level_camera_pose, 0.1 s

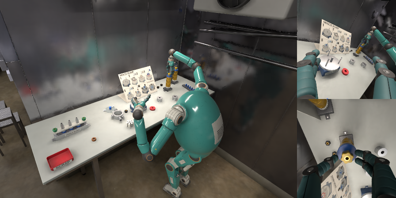R 266 748 1754, -1 100 0, 55 0 -84, 40, tips 0 -29 145, 12 28 146, -12 28 147. L -32 722 1149, 5 7 100, 91 -41 -2, 126, tips 0 75 145, 12 -74 147, -12 -74 147. Base. Camera 960, 2 53 85, 100 -4 0
R567687689499600500555500416040t500500500i500500500m500500500 L492680537505507600591459498126t500500500i500500500m500500500 B500500500

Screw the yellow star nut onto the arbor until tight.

R567687688499600500553500415031t500507500i500492500m500492500
